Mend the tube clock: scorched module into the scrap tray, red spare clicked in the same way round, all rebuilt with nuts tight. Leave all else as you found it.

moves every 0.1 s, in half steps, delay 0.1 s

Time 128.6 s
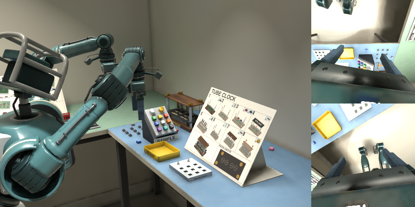C516 R479612596500600500523500403110e464571524 L445607667501600500477500597110e373572675

hold
E491500
E468499
E435498
E401497
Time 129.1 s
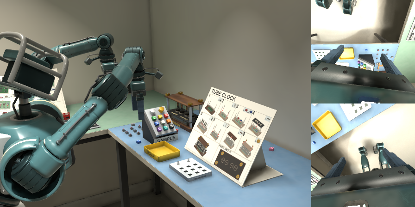C516 R479612596500600500523500403110e464571524 L445607667501600500477500597110e373572675

E375497
E362497
E363496
E378497
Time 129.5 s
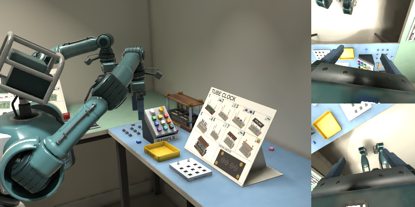C516 R479612596500600500523500403110e464571524 L445607667501600500477500597110e373572675

E406497
E443499
hold
hold
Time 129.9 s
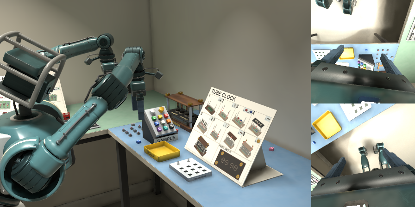C516 R479612596500600500523500403110e464571524 L445607667501600500477500597110e373572675

hold
hold
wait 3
R500490500e500490500 L500490500e500490500
R500476500e500476500 L500476500e500476500
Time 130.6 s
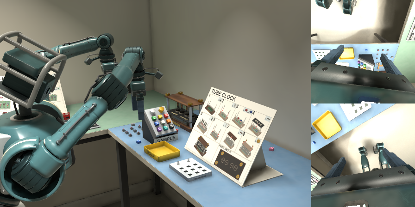C516 R479611596500600500523500403110e464570524 L445606668501600500477500597110e373572675

R500460500e500462500 L500460500e500462500
R500450500e498456502 L500450500e502454498
R500448500e498454502 L500448500e502452496
R500454500e498456500 L500454500e500456498
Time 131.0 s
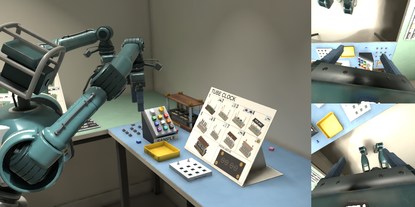C516 R479602596500600500523500403110e464564524 L445597668501600500477500597110e373565674

R500458500e500458500 L500460500e500458500
R500460500e500458500 L500460500e500458500
R500462500e502458500 L500462500e500460502
R500472500e504462498 L500470500e498464504
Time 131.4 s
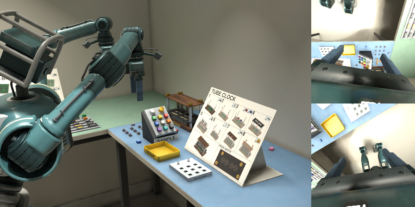C516 R479592596500600500523500403110e464552524 L445587668501600500477500597110e373553674

R500486500e504478498
L500498500
hold
hold
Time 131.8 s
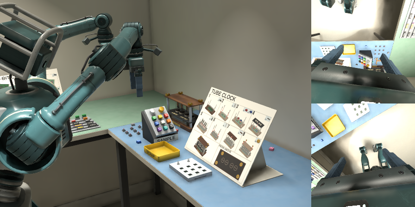C516 R479591596500600500523500403110e464549524 L445586667500600500477500597110e373551675

hold
hold
B503502501
B507507503
B512512505
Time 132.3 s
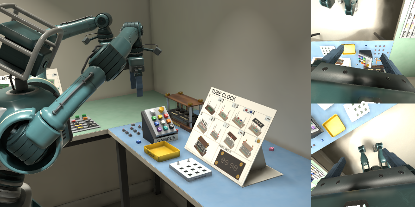C516 R479590596500600500523500403110e465549524 L445585668501600501477500597110e373551675

B517517508
B522521510
B526525512
B529529513
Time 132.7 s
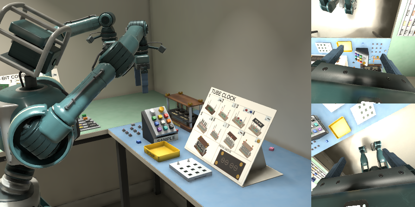C516 R485590610500600500526500403110e473549538 L449585681501600501474500597110e376551686

B532532514
B535535515
B537537516
B538538517
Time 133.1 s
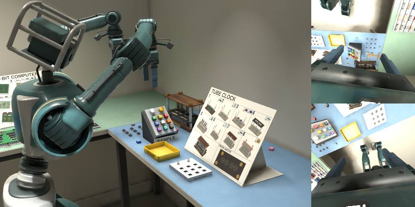C516 R492590630500600500530500405110e481549554 L453586699501600501471500596110e380551699

B538538518
B538538518
B538538517
B537537516
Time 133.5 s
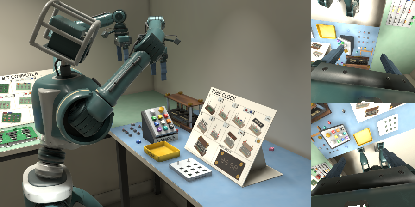C516 R500590655500600500535500406110e493549579 L457586722501600500466500594110e385551718

B535535516
B532532515
B529529513
B526525511
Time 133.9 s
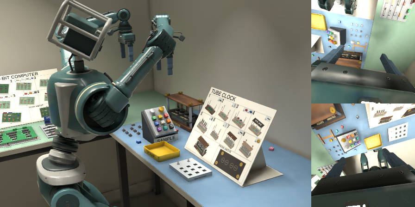C516 R506591678500600500539500408110e503549602 L460586743501600500461500592110e388551736

B521521510
B517516508
B512512505
B507507503
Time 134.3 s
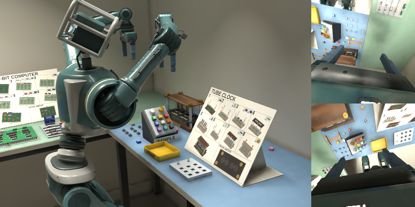C516 R509591692500600500541500409110e508549617 L462586755501600500459500591110e390551748

hold
B501500500
B501501500
B502502501
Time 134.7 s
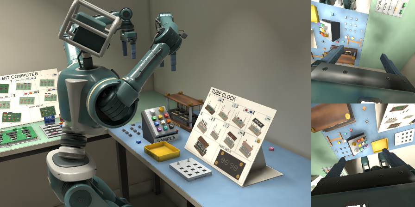C516 R509590693500600500542500409110e509549620 L462585757501600501459500591110e390551750

B503503502
B503503502
B504504501
B504504501
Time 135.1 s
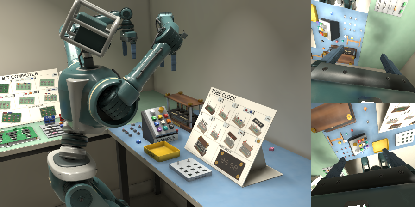C516 R510590695500600500542500409110e510549621 L462586759500600501458500591110e390551751

B505505502
B506505503
B506506503
B506506503
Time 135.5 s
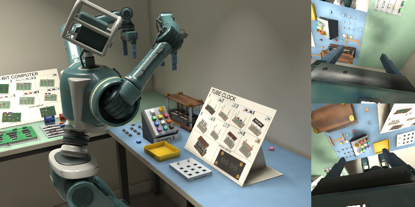C516 R511590699500600500543500410110e511549626 L463586762500600501458500591110e390551754

B507507503
B507507503
B507507503
B508507503
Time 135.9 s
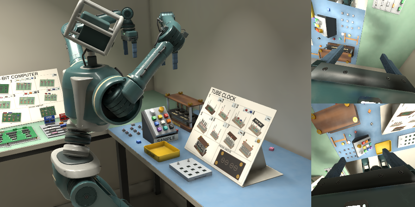C516 R511591703500600500543500410110e513549629 L463586766500600500457500590110e391551757

B508507504
B508508504
B508508503
B508508503
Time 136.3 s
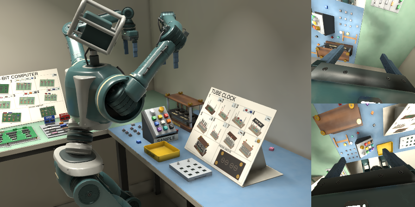C516 R512590709500600500544500410110e515549636 L463586771501600501456500590110e391551762

B507507504
B507507504
B508507503
B508507503
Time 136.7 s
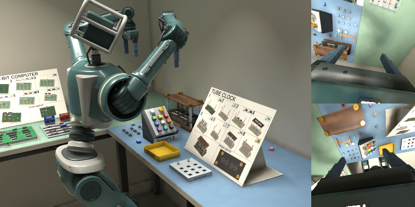C516 R513590714500600500545500411110e516549641 L463586776501600501455500589110e392551766

B507507503
B506507503
B506506503
B506505502
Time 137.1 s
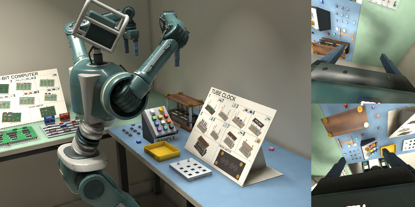C516 R514590719500600500546500411110e518549645 L463586780501600500454500589110e392551769

B505505502
B504505502
B504504502
B504503502
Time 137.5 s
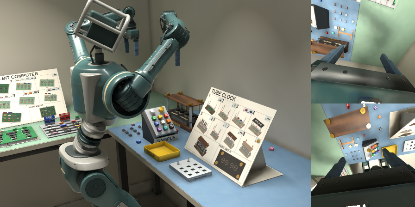C516 R514590722500600500547500412110e518549648 L463586783500600501454500589110e392551771

B503502501
B502502501
hold
hold
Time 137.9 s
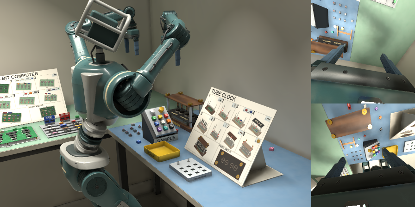C516 R515590723500600500547500412110e519549650 L464586784500600501453500588110e392551773

hold
hold
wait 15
E510500
E535502
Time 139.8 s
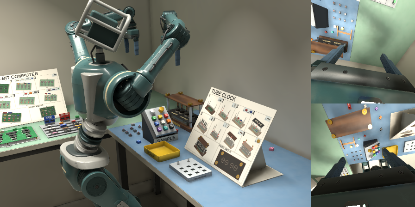C516 R515590723500600500547500412110e519549650 L464586784500600501453500588110e392551773

E568505
E598508
E613509
E608509
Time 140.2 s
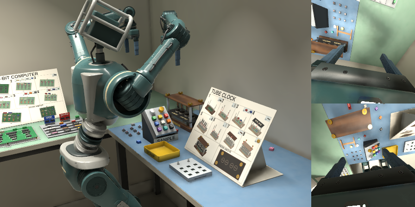C516 R515590723500600500547500412110e519549650 L464586784500600501453500588110e392551773

E583507
hold
hold
hold
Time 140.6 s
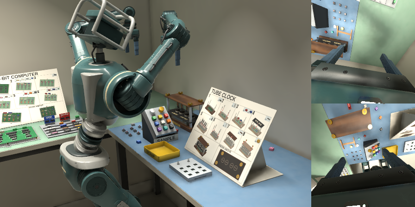C516 R515590723500600500547500412110e519549650 L464586784500600501453500588110e392551773

hold
hold
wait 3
L499500501
L494500503499498499500
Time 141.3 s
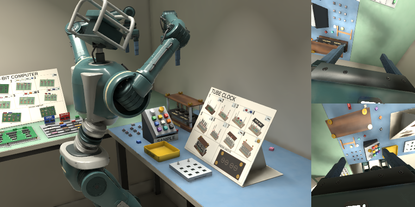C516 R515590723500600500547500412110e519549650 L464586784500600501453500588110e392551773

L489502506497496494500
L486504508494494491500
L484506510492494491500
L482508510492494491500e472526505
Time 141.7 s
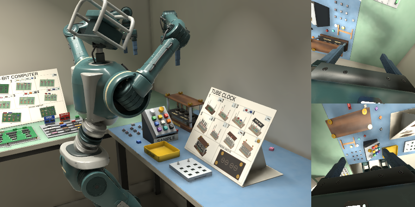C516 R515590723500600500547500412110e519549650 L461586785505600498451505587110e389554774

L479510510492492489500e467532507
L479512510489492486500e466544511
L482516510486494483500e469554514
L487522507485494484500e472560517
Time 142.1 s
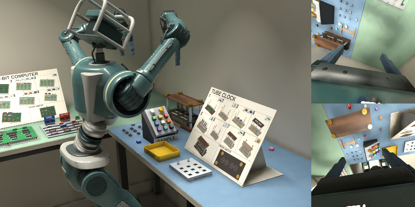C516 R515590723500600500547500412110e519549650 L457588788515598490447516583110e383561776

L491524503483496483500e476564518
L497526497482498482500e483570520
L507526493482502482500
L517526486482506482500
